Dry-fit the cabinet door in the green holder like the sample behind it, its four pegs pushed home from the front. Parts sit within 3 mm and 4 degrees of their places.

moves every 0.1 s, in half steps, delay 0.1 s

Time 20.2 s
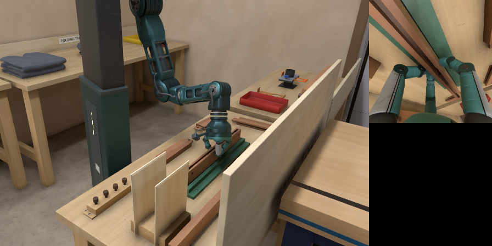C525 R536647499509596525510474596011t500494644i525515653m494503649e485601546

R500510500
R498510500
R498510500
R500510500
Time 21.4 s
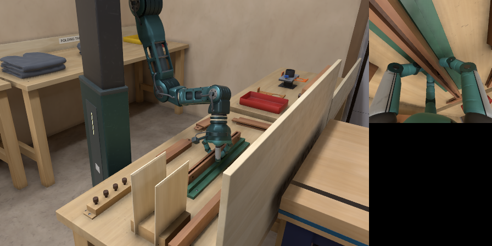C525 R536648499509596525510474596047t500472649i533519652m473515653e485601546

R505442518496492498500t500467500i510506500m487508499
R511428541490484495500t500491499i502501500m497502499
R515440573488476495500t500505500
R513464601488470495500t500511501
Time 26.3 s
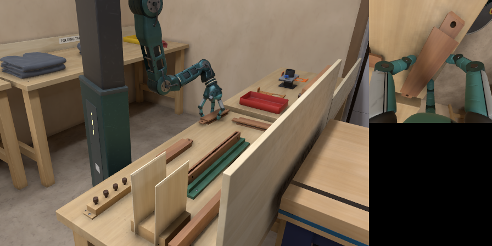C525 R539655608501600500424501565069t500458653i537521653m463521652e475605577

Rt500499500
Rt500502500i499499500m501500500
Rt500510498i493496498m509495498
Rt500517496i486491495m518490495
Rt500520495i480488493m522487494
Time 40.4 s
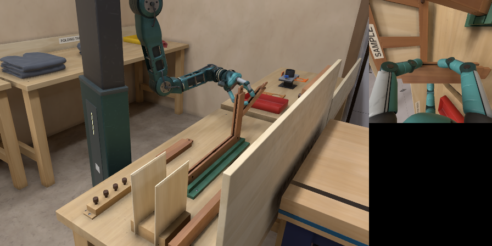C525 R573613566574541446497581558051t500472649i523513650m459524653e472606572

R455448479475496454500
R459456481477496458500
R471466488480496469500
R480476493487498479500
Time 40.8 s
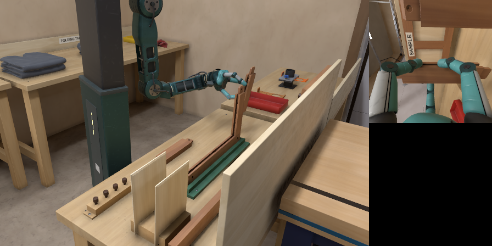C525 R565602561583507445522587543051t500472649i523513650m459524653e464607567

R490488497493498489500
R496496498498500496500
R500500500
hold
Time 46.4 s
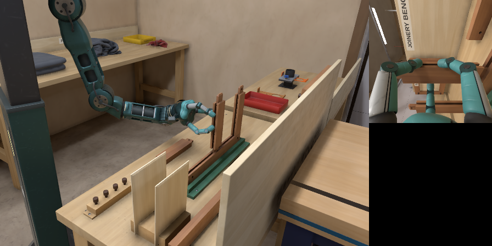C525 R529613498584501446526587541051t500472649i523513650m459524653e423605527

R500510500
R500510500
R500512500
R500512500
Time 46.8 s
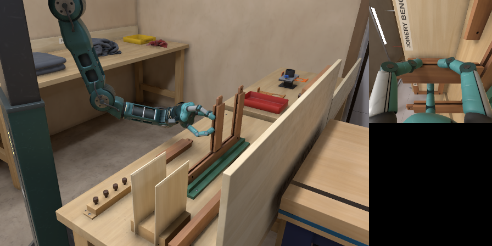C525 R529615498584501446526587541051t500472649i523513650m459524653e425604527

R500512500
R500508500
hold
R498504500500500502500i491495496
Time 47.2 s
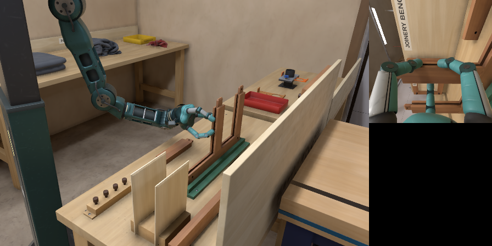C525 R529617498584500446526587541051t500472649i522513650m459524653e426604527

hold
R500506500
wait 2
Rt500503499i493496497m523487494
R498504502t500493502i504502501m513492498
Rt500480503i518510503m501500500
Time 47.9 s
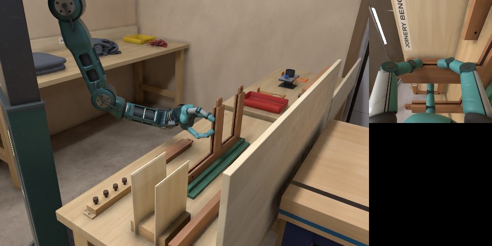C525 R528617498584500446526587541052t500471650i523513650m459524653e425604527

R494504504t500476503i524514503m495503500
R481504513t500478501i523513501m493504499
R464502524500500502500t500488500i513507500m493504500
R445504538505500508500t500497500i504502500m497502500
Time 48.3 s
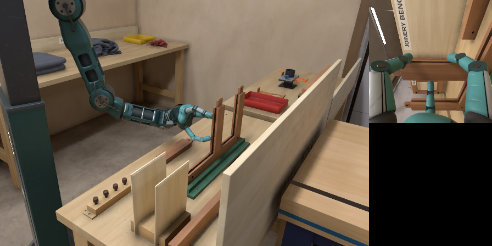C525 R525618501584501446525588541092t500445652i547527652m454527652e421605528

R435508543511502517500
R441514540518500531500t500502500
R454520531521498544500m501500500
R464522526525494548500
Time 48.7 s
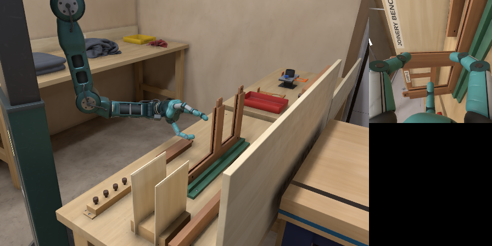C525 R513621509581525448507586551091t500446652i547527653m453527653e407607525

R466524524525494550500
R466524522525494550500
R468524522522492552500
R471522520522490552500
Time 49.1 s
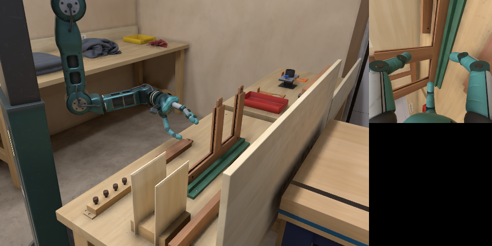C525 R505627514568561459475572565091t500446652i547527653m453527653e401607523

R472522520520490552500
R473520518520488552500
R475520518518486551500
R477520516518484551500
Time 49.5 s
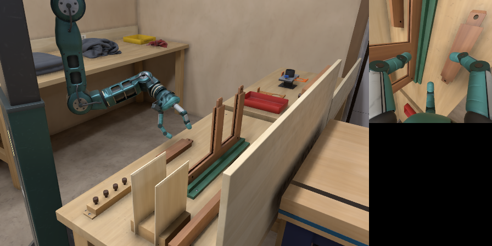C525 R499632519544586475447548570091t500446652i547527653m453527653e404607524

R477518514518480551500
R479514509519476549500
R482514505519476545500
R484520501519476537500
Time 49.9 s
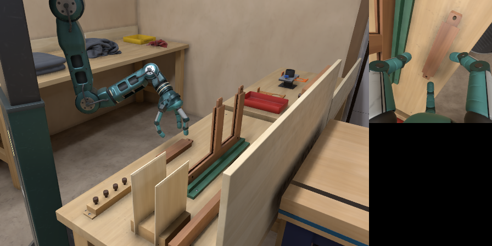C525 R494636521514599492425516564091t500446652i547527653m453527653e413606526

R486528499516478531500
R490536499509486519500
R496536500
R500524500
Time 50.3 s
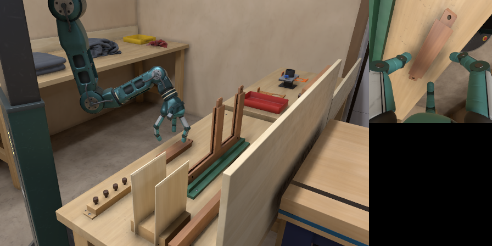C525 R491642521499600500418500557091t500446652i547527653m453527653e415606525

R500510500
hold
hold
R500524500
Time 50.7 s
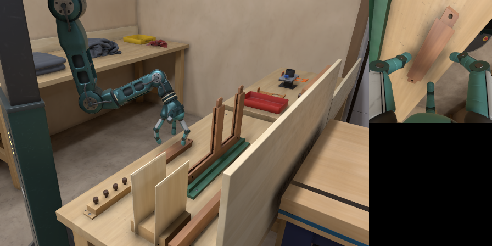C525 R492644521500600500418500557091t500446652i547527653m453527653e415606525

R500546500
R500554500500502500500
R500546500
R500528500
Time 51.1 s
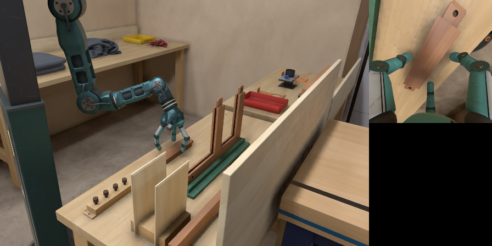C525 R492653521500600500418500558091t500446652i547527653m453527653e413607525

hold
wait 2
Rt500505500i496498500m504498500
hold
Rt500505500i496498500m504498500
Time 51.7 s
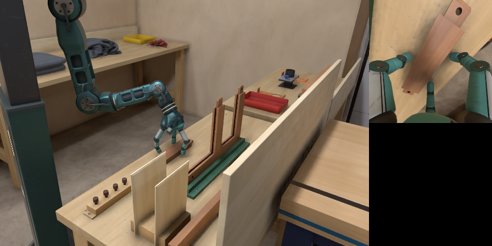C525 R492655521500600500418500558087t500448652i545526653m455526653e412607525

Rt500505500i496498500m504498500
Rt500505500i496497500m504497500
Rt500505500i496497500m504497500
Rt500505500i496497500m504497500
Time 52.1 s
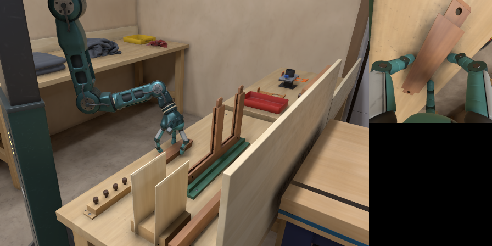C525 R492655521500600500418500558077t500454652i541524653m459524653e412607525

Rt500505500i496497500m504497500
Rt500505500i496497500m504497500
Rt500499500i495497500m505497500
Rt500499500i500500499
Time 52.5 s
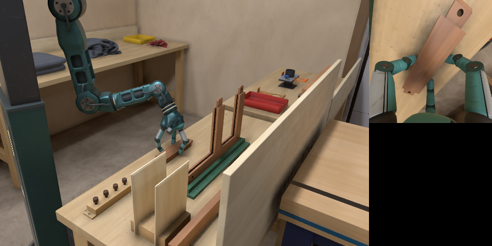C525 R492655521500600500418500558068t500457653i537521653m463521653e412607525

Ri501501500m505497500
Rt500502500i498499500m501499500
Rt500509498i490494498m508495498
Rt500516497i481489495m515491495
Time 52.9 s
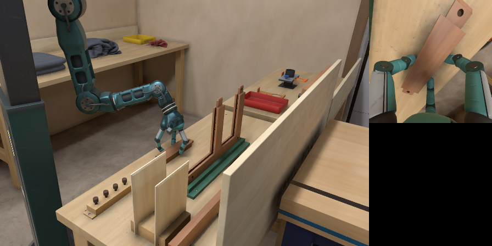C525 R492655521500600500418500558065t500456653i535520653m466519653e412607525

Rt500520495i479487493m520488493
Ri484490494m517490493
Rt500520495i485491494m515491494
Ri488493495m511493495
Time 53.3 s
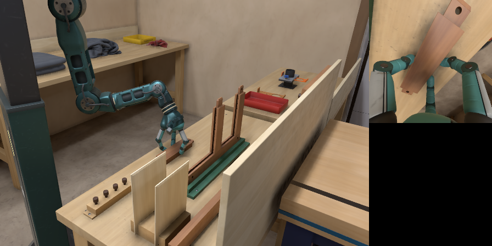C525 R492655521500600500418500558053t500454653i526515650m475515650e412607525

Ri489493496m510494496
Ri489494496m511494496
R500488500
R500466500
R500450494503508492500
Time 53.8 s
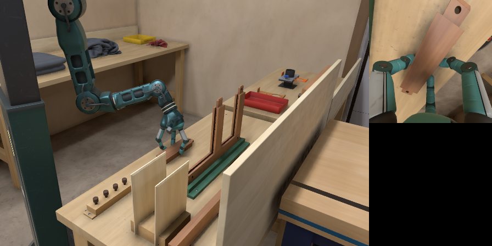C525 R492652521500600500418500558052t500453653i524514650m476514650e413607525

R501446484503522482500
R500452476502536474500
R500458472502542468500
R500464470505542464500
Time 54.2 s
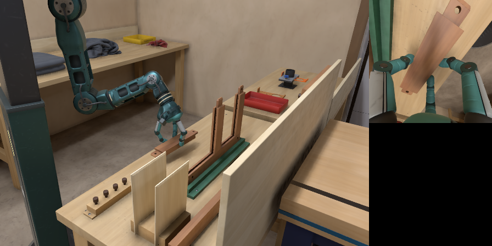C525 R492642517517599500434512574052t500453653i524514650m476514650e408607524

R500466468505540464500
R502466466503540462500
R505466464503540460500
R507464464503538460500
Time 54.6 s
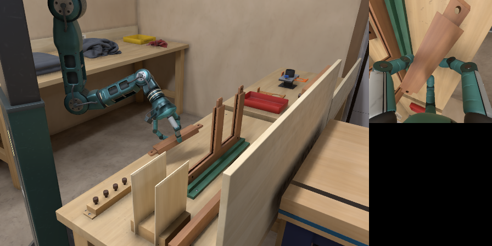C525 R493634510543590494463523590052t500453653i524514650m476514650e400607524

R507464460501536460500
R511464457501536458500
R513464455501534456500
R516466451499534456500
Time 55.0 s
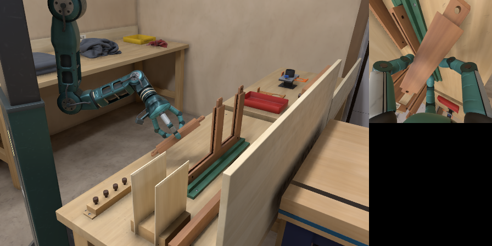C525 R496626500565574481495528596052t500453653i524514650m476514650e395607523

R518466449497534456500
R522464447497532454500
R522464445497530452500
R524466444497528452500
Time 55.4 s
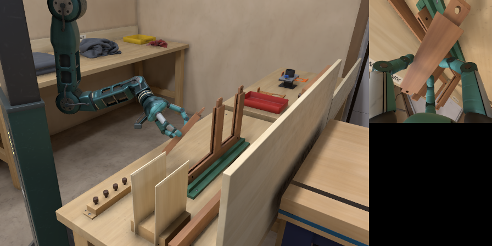C525 R501618489579550464526526593052t500453653i524514650m476514650e395607524

R524466446497526452500
R524464446498526450500
R524464446500524448500
R522470449499522452500
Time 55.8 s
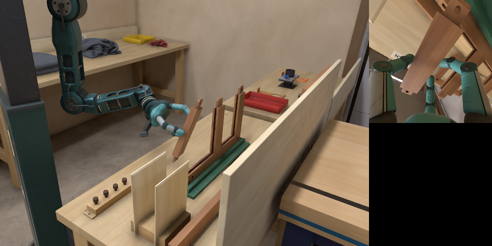C525 R506610477583520448550514585051t500453653i524514650m476514650e401607524

R519482453501520456500
R512500467500514466500
R505522482
R500526496
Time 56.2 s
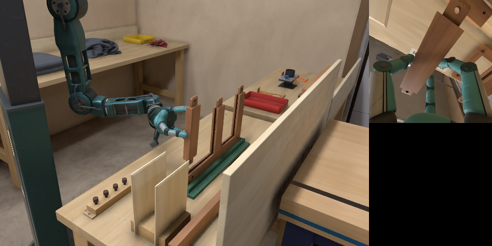C525 R509610469580500440560501580051t500453653i524514650m476514650e407607524

R498514502
hold
hold
hold
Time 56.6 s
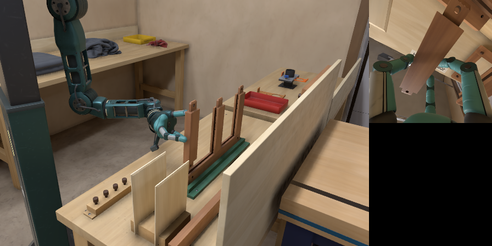C525 R508612469580501440560501580051t500453653i524514650m476514650e407607524

R502502500
R500508500500502498500
R500510500
R500512500
R502510500
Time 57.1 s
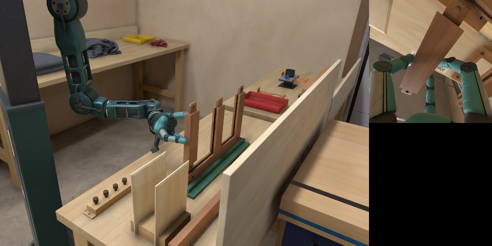C525 R508614469580500439561500580051t500453653i524514650m476514650e408607524

R500512500
R500510500
R500512500
R500512500
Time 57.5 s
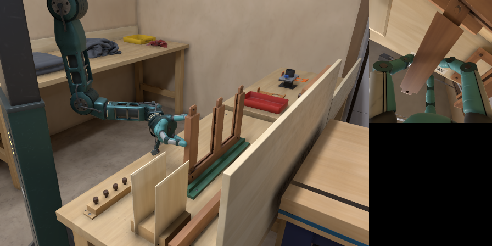C525 R509616469580500439561500580051t500453653i524514650m476514650e408607524

R500512500
R500512500
R500510500
R500510500
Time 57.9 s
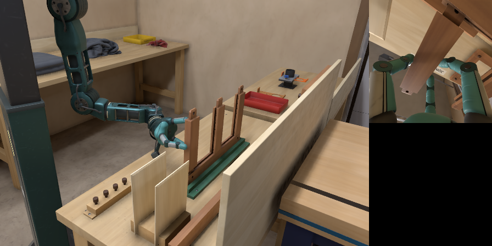C525 R509619469579500439561500579051t500453653i524514650m476514650e409607524

R500512500
R500512500
R498512500
R498512500
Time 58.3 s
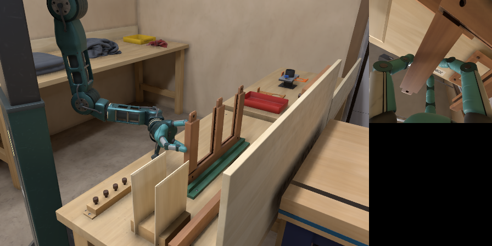C525 R509621469580500439561500580051t500453653i524514650m476514650e409607524

R500512500
R500508500
hold
hold
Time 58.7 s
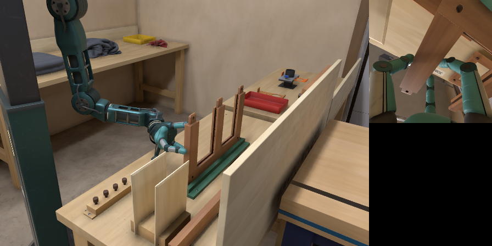C525 R509622469579499439561500579051t500453653i523513649m477514650e410607523

hold
Rt500511498i495497498m505497498
R498506502t500501500i500500501m500500501
Rt500499500i501501500m499501500
R496504504502502500500t500499500i502501500m498501500
R487502507t500499500i502501500m498501500
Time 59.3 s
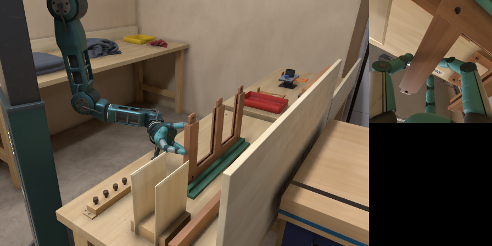C525 R508623470579500439561500579055t500450653i525514650m475514650e409607524

R479500513t500498500i503501500m498501500
R469500520t500493499i514508501m486508501
R464498526t500492500i519511502m481511502
R468500524t500495500i516509502m484509502
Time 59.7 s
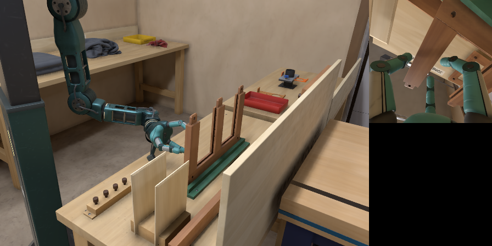C525 R502623474579500439561500579074t500444652i535520651m465520651e403607524

R477498516t500501500
Rt500504500
R496500502t500505500
Rt500504500
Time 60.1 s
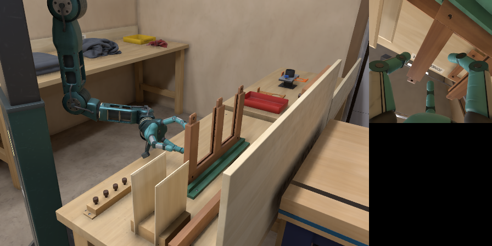C525 R499623476579500439561499579086t500446653i544525652m456525652e400607524

hold
hold
R491484487506508498500t500503500i497499500m502499500
R478464474512520495500t500508500i493496500m507496500
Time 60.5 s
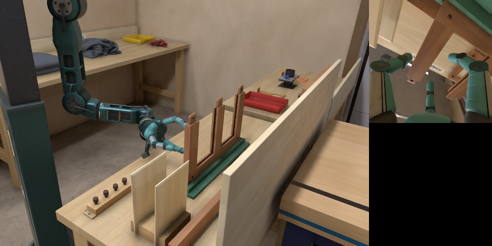C525 R499622475578501437563498578084t500449653i544525652m457525652e400607524

R467448458521530489500t500512500i490494500m510494500
R462442447527538482500t500512500i490494500m510494500
R464444437530540474500t500512500i490494500m510494500
R473450436528538468500t500512500i490494500m510494500
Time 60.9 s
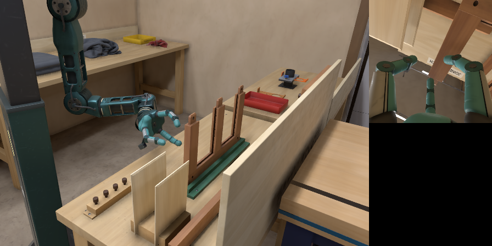C525 R491611464561505421578477558059t500462653i533519652m467519652e404607524

R479454432527536462500t500513500i490494500m510494500
R481456430523534458500t500502500i498499500m502499500
R483460429519532455500t500507497i491495497m509495497
R485460429517532455500t500503500i497498500m503498500
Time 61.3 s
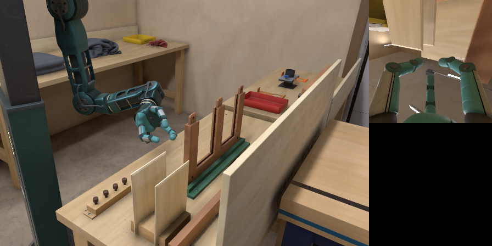C525 R486602449541505409578446532041t500471652i525514652m475515652e414606522

R485462429515532453500t500505499i495497499m505497499
R487466429513532453500t500508497i491495496m510494496
R489468429511532453500t500499501i501501501m499500501
R489470431511532453500t500504499i495497498m505497498
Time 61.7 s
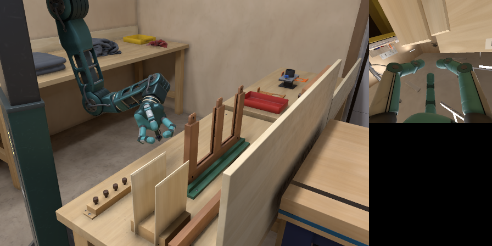C525 R482594434520503402559420509023t500479650i517510649m483510650e425604515

R491474433512530451500t500496502i504502503m496503503
R497476436512528451500
R502480442514528451500
R508484446515528453500t500499501
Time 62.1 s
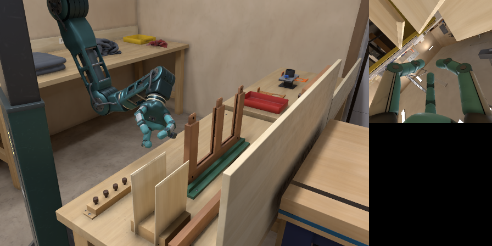C525 R481589420501508400527404492031t500476652i520512652m480512652e435599506

R516488451520526451500
R523494458521526453500
R529498464523526454500
R530502470525526456500
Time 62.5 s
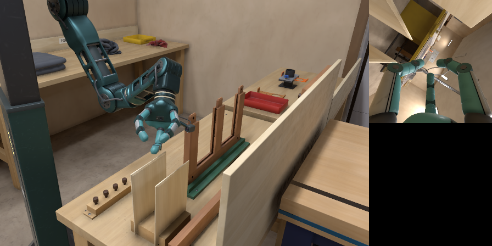C525 R485588411487525404490403476031t500476653i521512652m479512652e444591495

R532504476529526456500
R533508482531526458500
R533510488535526462500
R531510492539526465500
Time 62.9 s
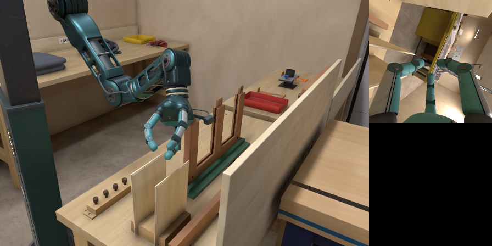C525 R492591408480550416457418462031t500476653i521512652m479512652e451581485

R526508496540528467500
R520508497540530469500
R514508501542530473500
R510504505542530475500
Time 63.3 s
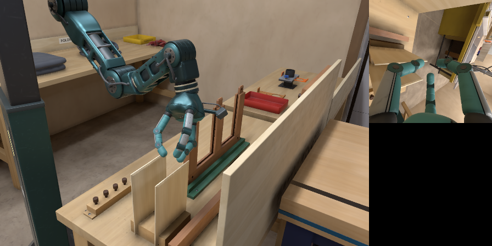C525 R496593408478576439432443453031t500476653i521512652m479512652e454570475

R504500506544530477500
R500498506544530477500
R495506508539528481500
R493518508533524484500
